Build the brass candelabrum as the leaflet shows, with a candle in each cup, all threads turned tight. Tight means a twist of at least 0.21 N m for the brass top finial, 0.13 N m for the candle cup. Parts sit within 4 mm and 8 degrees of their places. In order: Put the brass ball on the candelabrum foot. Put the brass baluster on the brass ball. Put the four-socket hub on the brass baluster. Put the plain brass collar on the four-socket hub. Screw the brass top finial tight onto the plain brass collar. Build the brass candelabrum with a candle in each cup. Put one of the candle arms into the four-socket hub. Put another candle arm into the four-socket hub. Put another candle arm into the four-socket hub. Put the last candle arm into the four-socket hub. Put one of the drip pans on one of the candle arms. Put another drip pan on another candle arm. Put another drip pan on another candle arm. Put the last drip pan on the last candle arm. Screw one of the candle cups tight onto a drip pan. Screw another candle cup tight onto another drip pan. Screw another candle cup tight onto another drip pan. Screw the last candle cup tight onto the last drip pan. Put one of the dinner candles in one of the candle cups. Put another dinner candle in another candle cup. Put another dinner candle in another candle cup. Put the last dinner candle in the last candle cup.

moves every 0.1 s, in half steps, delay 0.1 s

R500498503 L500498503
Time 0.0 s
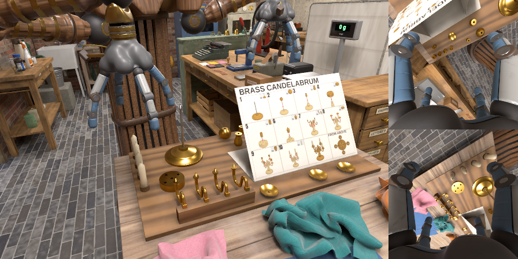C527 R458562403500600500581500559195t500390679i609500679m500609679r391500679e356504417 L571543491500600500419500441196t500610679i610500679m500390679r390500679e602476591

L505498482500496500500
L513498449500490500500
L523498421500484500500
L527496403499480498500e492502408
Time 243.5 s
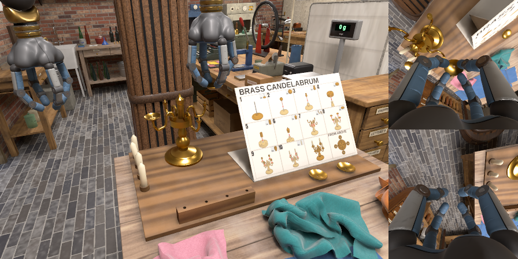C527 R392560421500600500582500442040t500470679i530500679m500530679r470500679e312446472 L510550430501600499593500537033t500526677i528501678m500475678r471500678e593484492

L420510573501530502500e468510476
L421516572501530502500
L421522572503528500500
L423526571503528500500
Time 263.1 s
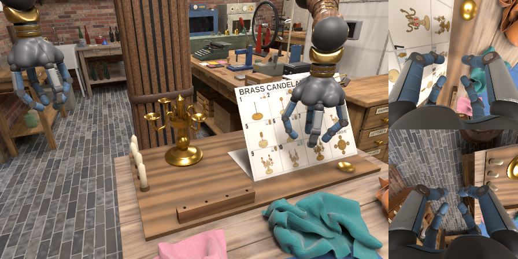C527 R392560421500600500582500442040t500470679i530500679m500530679r470500679e312446472 L586592414500600501595501469064t500542679i542500679m500458679r458500679e607495513

L598544514499508498500e497516507
L594542515499506498500e494518502
L580534513497504500500e493514497
L556524510499504498500
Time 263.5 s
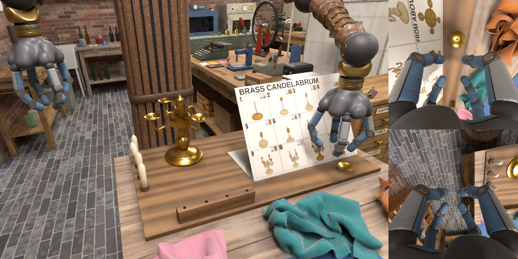C527 R393560421500600500582500442040t500470679i530500679m500530679r470500679e312446472 L607603417500600501593501463064t500542679i542500679m500458679r458500679e608498516

L532512507499502498500
hold
L502498503
hold
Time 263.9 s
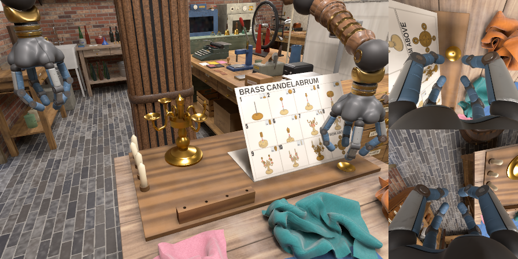C527 R393560421500600500582500442040t500470679i530500679m500530679r470500679e312446472 L616606418499600500592501462064t500542679i542500679m500458679r458500679e608499516

hold
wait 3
L498498501
hold
hold
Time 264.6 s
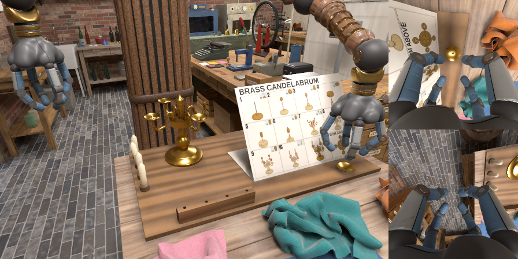C527 R393560421500600500582500442040t500470679i530500679m500530679r470500679e312446472 L615606418500600500593500462064t500542679i542500679m500458679r458500679e608499516

hold
L510524508
L521548512
L521556512
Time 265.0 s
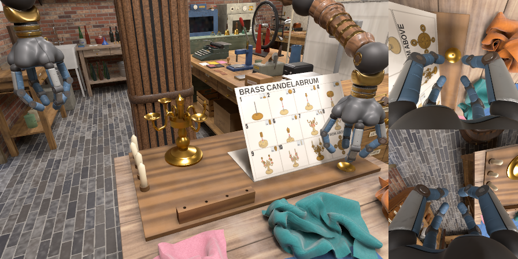C527 R393560421500600500582500442040t500470679i530500679m500530679r470500679e312446472 L617610418500600500593500462064t500542679i542500679m500458679r458500679e607500516

L513550508
L506540505
L502530503
L500514503
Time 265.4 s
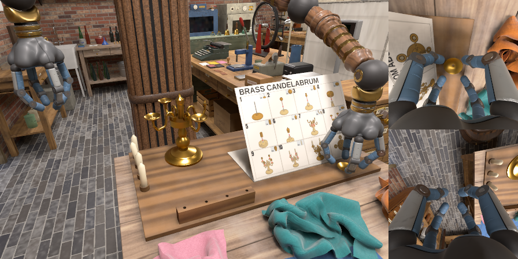C527 R393560421500600500582500442040t500470679i530500679m500530679r470500679e312446472 L620621419500600500593501462064t500542679i542500679m500458679r458500679e602507514

hold
hold
hold
Lt500497500i497500500m500502500r502500500
Lt500495500i495500500m500504500r504500500
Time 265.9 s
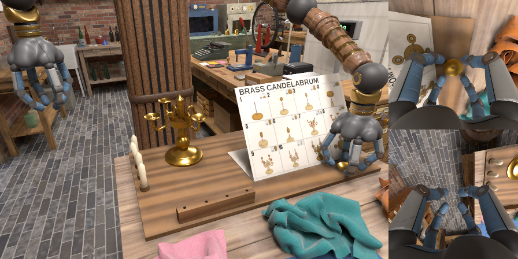C527 R393560421500600500582500442040t500470679i530500679m500530679r470500679e312446472 L619622419500600500593500462064t500541679i542500679m500458679r458500679e601508513

Lt500495500m500504500r504500500
Lt500495500i495500500m500504500r504500500
Lt500495500i495500500m500505500r504500500
Lt500495500i495500500r504500500
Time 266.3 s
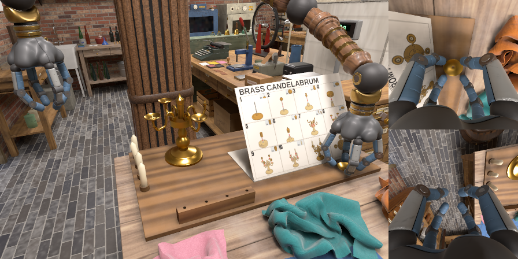C527 R393560421500600500582500442040t500470679i530500679m500530679r470500679e312446472 L619622419500600500593500462054t500535679i537500679m500462679r462500679e601508513

Lt500495500i495500500m500505500r504500500
Lt500495500i495500500m500505500r505500500
Lt500501500i499500500m500505500
L500500503t500501500m500505500r505500500
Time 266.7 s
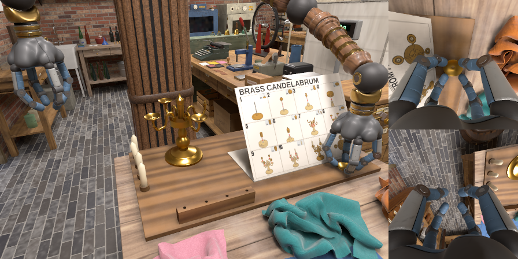C527 R393560421500600500582500442040t500470679i530500679m500530679r470500679e312446472 L620622419500600500593500462043t500530679i532500679m500468679r467500679e601508513

Lm501500500r505500500
Lt500499500i498500500m500501500r501500500
Lt500495498i492500497m500506497r505500497
Lt500494497i490500496m500509496r506500496
Lt500495498
hold
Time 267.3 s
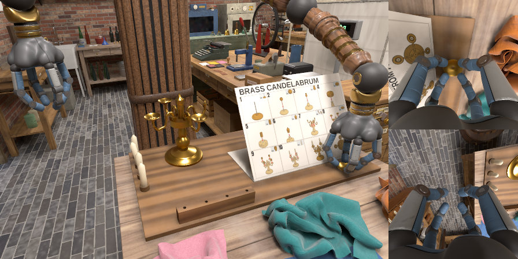C527 R393560421500600500582500442040t500470679i530500679m500530679r470500679e312446472 L619621419500600500593500462037t500528678i529499678m500472678r472500677e601508513

Lt500498500i493500498m500507498r506499498
Lt500498499i492500497m500508497r507499497
Lt500497498i491500496m500509496r509499496
L501498502t500496498i490500495m500510495r510499496
L500472503t500495498i489500495m500511495r511499495e509482499
L495442506500502500500i487500494m500512494r512499494e525466512
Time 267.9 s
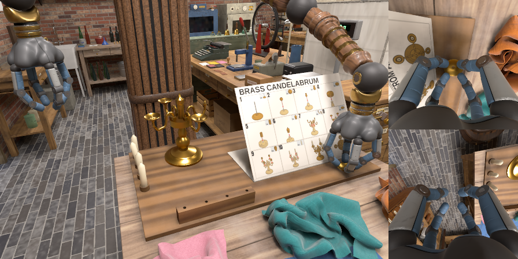C527 R393560421500600500582500442040t500470679i530500679m500530679r470500679e312446472 L619621419500600500593500462034t500526677i528500678m500473678r472501677e601508513

L481418511500510500500e536460524
L465410520500518500500e539458528
L456406521501522502500e535454529
L450406523501526502500e530456523
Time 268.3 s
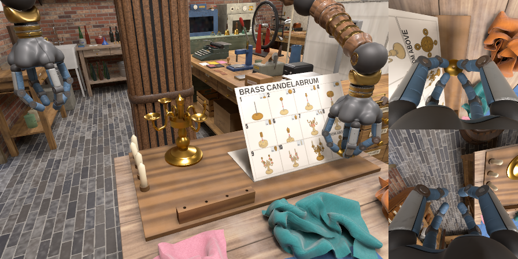C527 R393560421500600500582500442040t500470679i530500679m500530679r470500679e312446472 L615606421501600500590499456033t500526677i528500678m500473677r472502677e610499520

L447408522501526502500e525456519
L447410522501526502500e522454514
L449410521502526503500e519452509
L447408522502526503500
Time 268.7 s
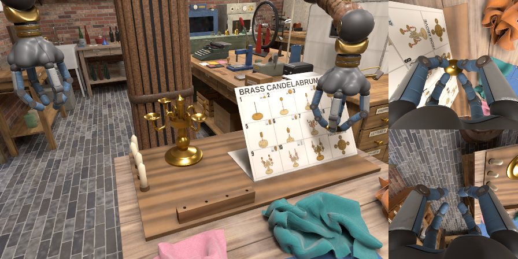C527 R393560421500600500582500442040t500470679i530500679m500530679r470500679e312446472 L604586426501600499580499440033t500526677i528500678m500473677r472502677e617488527

L448406524501524502500
L448408524501526502500
L447408522501526502500e508452497
L446410523501526502500e505448494
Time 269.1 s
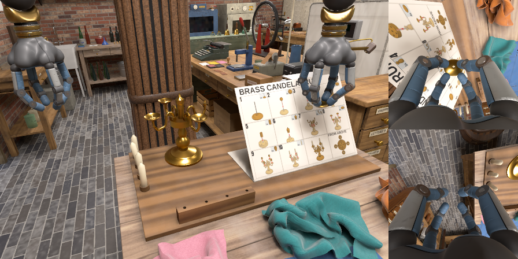C527 R393560421500600500582500442040t500470679i530500679m500530679r470500679e312446472 L593566431501600499567499425033t500526677i528500678m500473677r472502677e622478530

L440418525501528502500e504456495
L430426529501528502500e499464488
L419442535503528500500e497470485
L410456536501528502500
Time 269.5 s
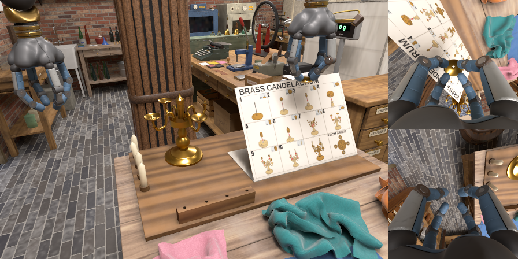C527 R393560421500600500582500442040t500470679i530500679m500530679r470500679e312446472 L580549436501600499550499413033t500526677i528500678m500473677r472502677e623468531

L405474539501528502500
L404490541501526502500
L402502542501526502500e484506467
L402510542501526502500e481508462
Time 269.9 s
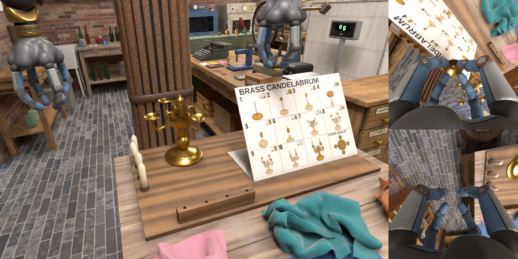C527 R393560421500600500582500442040t500470679i530500679m500530679r470500679e312446472 L559543444501600499531499405033t500526677i528500678m500474677r472502677e622465528

L405518542501526502500e477512457
L407526541501526502500e475520454
L408530540501524502500e475522454
L411536540501524502500
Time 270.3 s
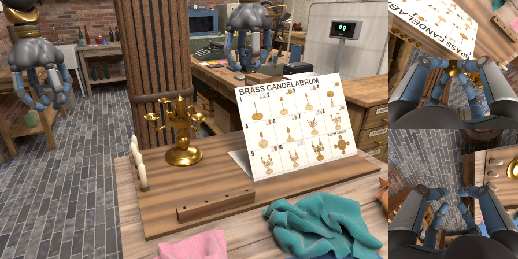C527 R393560421500600500582500442040t500470679i530500679m500530679r470500679e312446472 L538547453501600499512499401033t500526677i528500678m500474677r472502677e618468519

L413540539501526502500
L414542538501526502500
L415542540500524500500
L423538537500522500500
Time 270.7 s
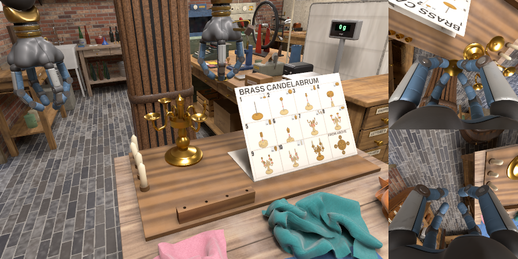C527 R392560421500600500582500442040t500470679i530500679m500530679r470500679e312446472 L518555461500600500492500400033t500526677i528500678m500474677r472502677e610474508

L442528529500518503500
L464518518500510503500
L484508511
L497502507500502500500
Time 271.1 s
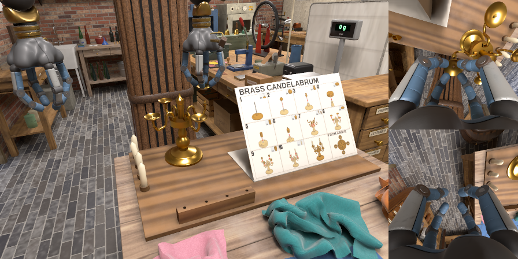C527 R392560421500600500582500442040t500470679i530500679m500530679r470500679e312446472 L505562466500600500480500402033t500526677i528500678m500474677r472502677e603479500

L502498503
hold
hold
hold
hold
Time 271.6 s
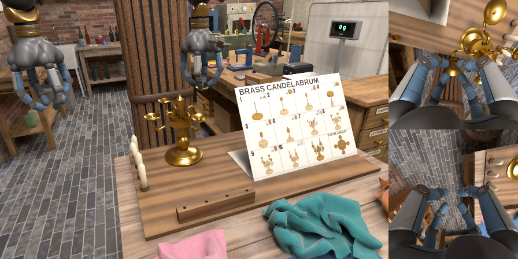C527 R392560421500600500582500442040t500470679i530500679m500530679r470500679e312446472 L504562467500600500479500402033t500526677i528500678m500474677r472502677e602480499

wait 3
L502500503
hold
hold
L502498503
hold
L506510498
L512532489
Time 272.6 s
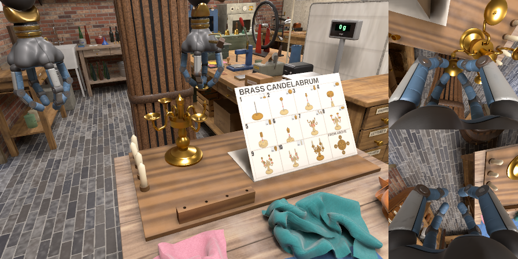C527 R392560421500600500582500442040t500470679i530500679m500530679r470500679e312446472 L505563467500600500479500402033t500526677i528500678m500474677r472502677e602480500

L514540485
L509534491
L504524499
L501512502e499502498
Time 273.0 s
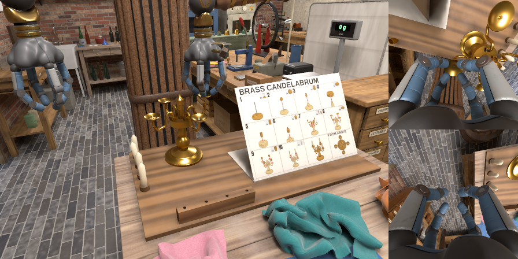C527 R393560421500600500582500442040t500470679i530500679m500530679r470500679e312446472 L507570464500600501479501402033t500526677i528500678m500474677r472502677e602483501

L501506504
L501506504
L501506504
hold
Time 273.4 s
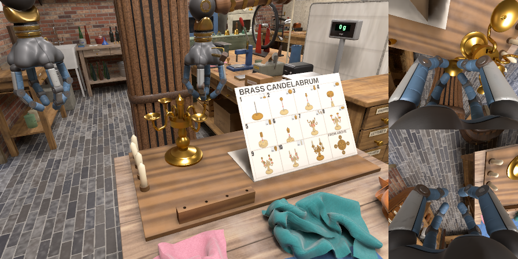C527 R392560421500600500582500442040t500470679i530500679m500530679r470500679e312446472 L506573464500600500479500402033t500526677i528500678m500474677r472502677e602484501

hold
hold
L501506502
L501514502
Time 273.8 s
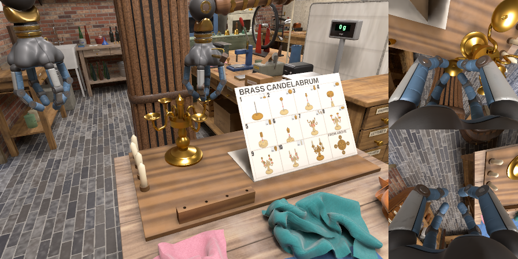C527 R393560421500600500582500442040t500470679i530500679m500530679r470500679e312446472 L507573464500600500479500402033t500526677i528500678m500474677r472502677e602484501

hold
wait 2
Lt500496498i490500495m500509496r510498496
Lt500503500i499500498m500500499r501498499
Lt500512502i509500501m500490501r491498501
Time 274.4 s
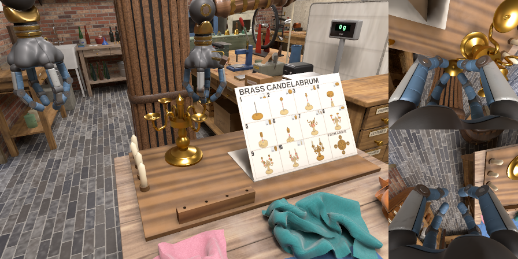C527 R392560421500600500582500442040t500470679i530500679m500530679r470500679e312446472 L506575464500600500479500402033t500526677i528500678m500473677r472502677e602485501

Lt500514502i513500501m500486501r488498501
Lt500512502i513500502m500485502r487499502
Li507500501m500492501r493500501
hold
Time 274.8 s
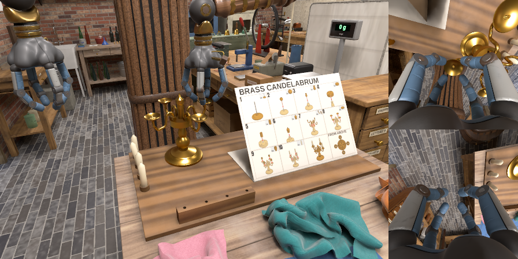C527 R392560421500600500582500442040t500470679i530500679m500530679r470500679e312446472 L506575464500600500479500402058t500539679i539500679m500462678r462500679e602485501

hold
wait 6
L502482503
L506452505
L521446509498484501500
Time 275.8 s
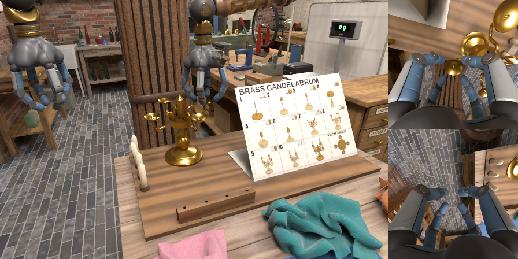C527 R393560421500600500582500442040t500470679i530500679m500530679r470500679e312446472 L507574464500600500479500402063t500541679i541500679m500459679r459500679e602485501

L539468521500456500500
L556494527500434500500
L565510530500426500500
L568520531500426500500
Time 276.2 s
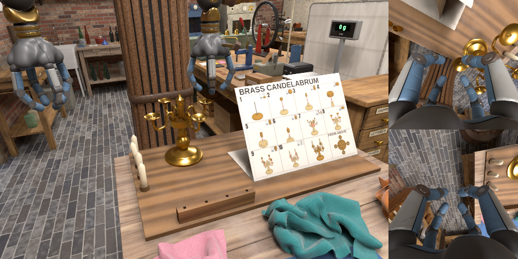C527 R392560421500600500582500442040t500470679i530500679m500530679r470500679e312446472 L514566467500600500508500400063t500541679i541500679m500459679r459500679e609483509

L568524531500426500500
L564528528500426500500
L563530527500426500500e523532579
L562534530502426499500e519534579
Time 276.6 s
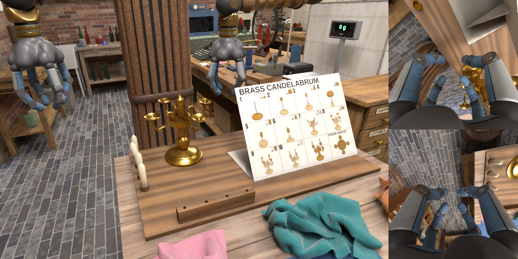C527 R393560421500600500582500442040t500470679i530500679m500530679r470500679e312446472 L529572473500600499561500421063t500541679i541500679m500459679r459500679e617492528

L561536528502426499500
L560540526499426498500
L560542526499426498500
L558542528500426500500
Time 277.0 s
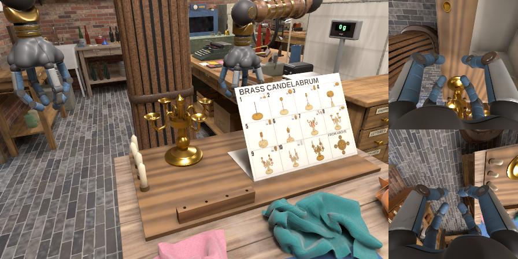C527 R393560421500600500582500442040t500470679i530500679m500530679r470500679e312446472 L542580478500600500594500467063t500541679i541500679m500459679r459500679e620501547

L558542528500426500500
L560540526500426497500
L560540526500426497500
L560538526500426500500
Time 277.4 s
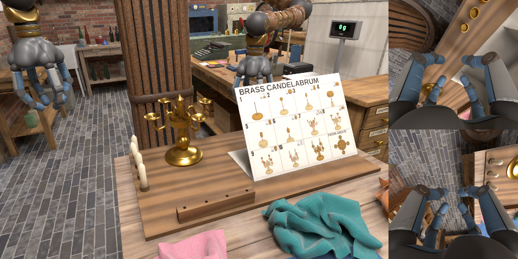C527 R393560421500600500582500442040t500470679i530500679m500530679r470500679e312446472 L555589484500600500597500523063t500541679i541500679m500459679r459500679e618511567

L560536526500426500500
L560536526500428497500
L557536526499430498500
L548530523500442500500
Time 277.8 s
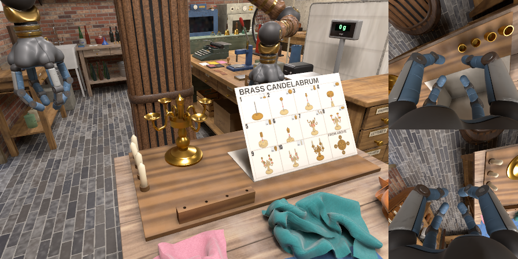C527 R393560421500600500582500442040t500470679i530500679m500530679r470500679e312446472 L569598489500600500569500572063t500541679i541500679m500459679r459500679e612520584

L533520516500460500500
L519510509500478497500
L506504505500492497500
L502500503500498500500
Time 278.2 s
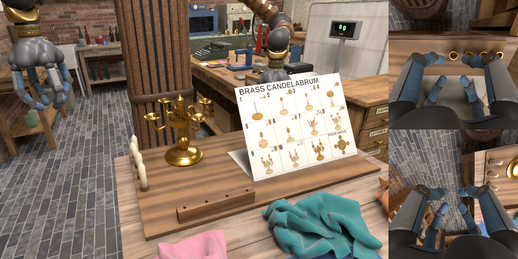C527 R393560421500600500582500442040t500470679i530500679m500530679r470500679e312446471 L576603492500600500542500591063t500541679i541500679m500459679r459500679e607526592

hold
hold
hold
hold
L498500501
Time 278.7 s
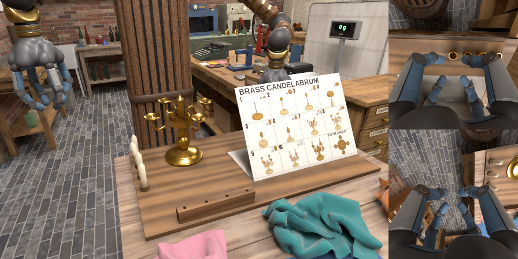C527 R393560421500600500582500442040t500470679i530500679m500530679r470500679e312446471 L577603493500600500541500591063t500541679i541500679m500459679r459500679e607526592

hold
L498500501
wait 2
L500498503
L500500503t500496500i497500500m500503500r503500500
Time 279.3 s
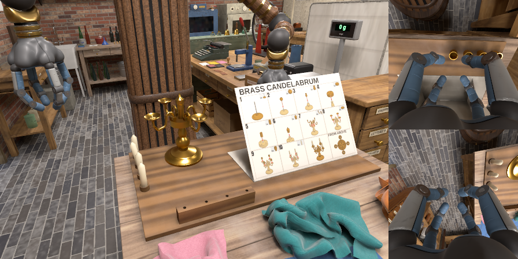C527 R393560421500600500582500442040t500470679i530500679m500530679r470500679e312446471 L576603492500600500541500591063t500541679i541500679m500459679r459500679e607526592

L499508508t500490500i491500500m500508500r509500500
L496518512t500488500i488500500m500512500r512500500
L495522513t500496498i494500498m500505498r506500498
L496522515t500498500i498500500m500501500r502500500
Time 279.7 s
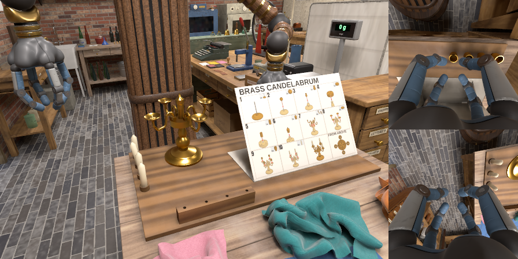C527 R393560421500600500582500442040t500470679i530500679m500530679r470500679e312446471 L576606494500600500541500591045t500531679i532500679m500467679r467500679e606527593

L496524515t500498500i497500500m500503500r503500500
L496524512t500495499i495500499m500505499r505500499
L497530510t500498500i498500500m500501500r501500500
L499534508t500499500i499500500m500501500r501500500
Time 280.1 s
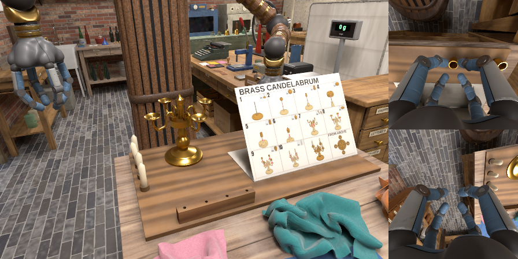C527 R393560421500600500582500442040t500470679i530500679m500530679r470500679e312446471 L575611496500600500541500591038t500528678i529500678m500471678r471500678e605528595

L499532506t500496499i495500498m500505498r505500498
L500528503t500501500i500500501m500501500r500500501
L498514501t500501501m500501501
L500504503t500502501m500498502
